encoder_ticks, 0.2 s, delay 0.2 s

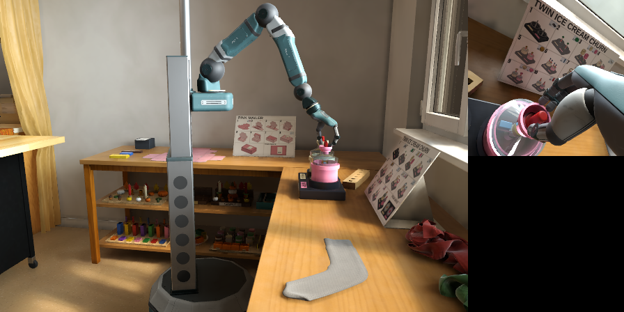R joints 31 44 114 -13 10, 525 -258 986, 2 12 -99, 77 -63 -6, 34, tips 15 22 124, 21 71 126, 4 71 125. Torso joints 816. Base. Camera -48 -1738 1224, 12 98 -19, 99 -12 -1
2404,2552,3350,1904,2164,34,15,22,124,21,71,126,4,71,125,816,0,0,2048

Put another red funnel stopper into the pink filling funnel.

2403,2530,3359,1917,2164,33,15,23,124,21,70,126,4,70,125,816,0,0,2048
